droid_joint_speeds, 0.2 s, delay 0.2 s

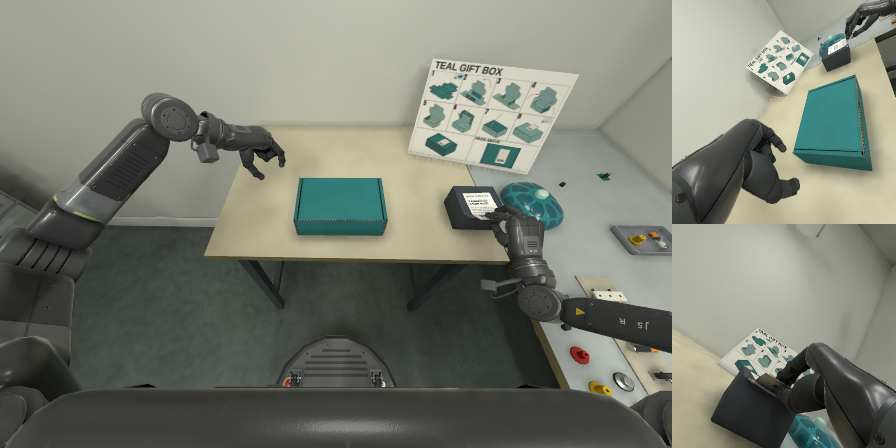R joints 69 85 -121 115 -72 -68 146, 438 -404 91, 86 -2 -50, 50 -1 86, 0, tips 14 41 124, 24 51 126, 6 52 124, -10 41 57, -21 40 52. L joints 61 47 -47 99 83 -65 -16, 530 165 171, 10 -14 -98, -57 81 -17, 27, tips 15 -18 125, 15 -76 125, 7 -44 75, -10 -40 66, -21 -39 60. Torso joints 277. Base. Head 0 52. Camera 93 -1 556, 57 0 -82, 0 -100 0

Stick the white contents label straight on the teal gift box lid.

[0.10, 0.41, 0.20, 0.39, 0.06, 0.33, -0.16, 1.00, 0.000, 0.000, 0.000, 0.001, 0.005, 0.001, 0.001, -0.006, -0.006, 0.000, 0.000, 0.000, -0.004, 0.009, -0.008, 0.00, 0.00, 0.00, 0.00, 0.00, 0.00, 0.00, 0.71, 0.000, 0.000, 0.000, 0.000, 0.000, 0.000, 0.000, 0.000, 0.000, 0.000, 0.000, 0.000, 0.000, 0.000, 0.000, 0.000, 0.000, 0.000, 0.00, 0.00, 0.00]
